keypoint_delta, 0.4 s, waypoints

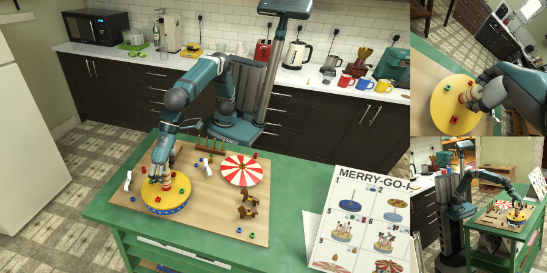R -102 516 480, 2 100 3, -41 3 -91, 48, tips 15 15 124, 21 79 126, 4 78 125. Base. Camera 1543, 3 60 80, 100 -5 0

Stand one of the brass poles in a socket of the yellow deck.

R500398500499500495502500503t500500500i500500500m500500500
